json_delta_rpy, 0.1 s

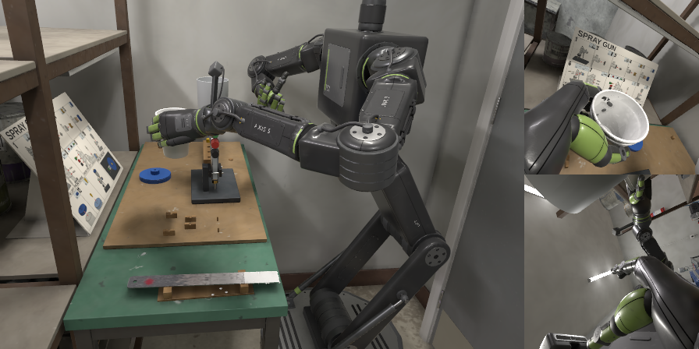R 246 -75 346, -20 31 93, 63 77 -12, 96, tips 15 -12 123, 23 105 124, 6 107 125, -10 40 66, -21 39 59. L 520 76 260, 6 -90 -43, -100 -8 3, 67, tips 15 -9 124, 20 -92 126, 4 -91 125, -12 -90 122, -27 -86 109. Base. Camera 477 998 534, -17 -90 -40, -98 17 4

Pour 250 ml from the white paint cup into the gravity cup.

{"left": {"position": {"x": 11.2, "y": 17.2, "z": -14.0}, "rotation": {"roll": 0.0, "pitch": 0.0, "yaw": 3.5}, "grip": 0.55}}
